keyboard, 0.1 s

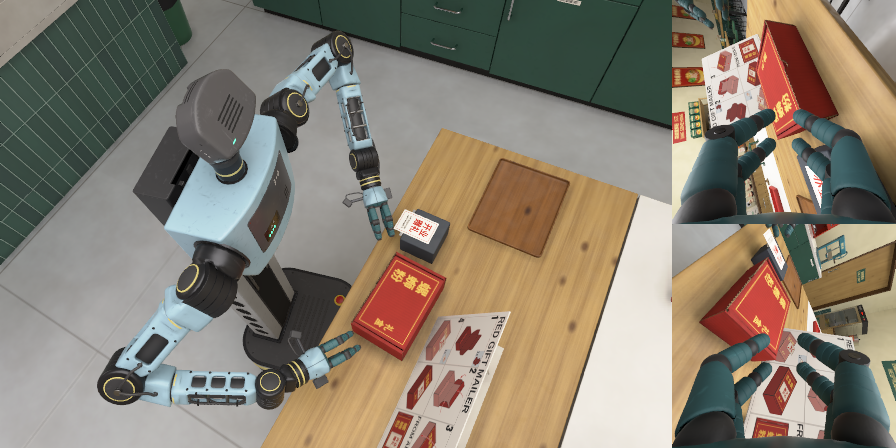R -94 1126 288, 76 37 53, 48 -87 -9, 28, tips 18 -22 131, 19 22 131, -19 22 131, -19 -22 131. L 10 1164 607, 22 46 -86, -10 89 45, 17, tips 18 17 131, 19 -17 131, -19 -17 131, -19 17 132. Base. Camera 2088, -10 87 48, 99 11 0

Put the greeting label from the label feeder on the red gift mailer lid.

L> w5 k1 q1
